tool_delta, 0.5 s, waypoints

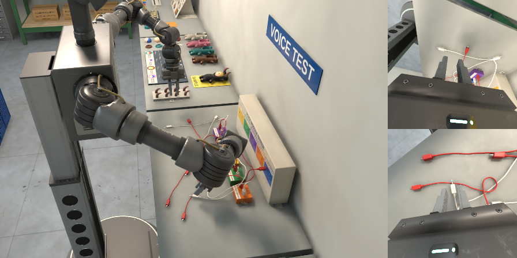R 21 1035 965, -45 89 10, 19 -2 98, 24. L -96 934 1538, 5 94 -34, 97 3 24, 24. Base. Camera 1086, 0 60 80, 100 0 0

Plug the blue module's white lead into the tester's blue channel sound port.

R486500531501500504500 L500500500 B500500500
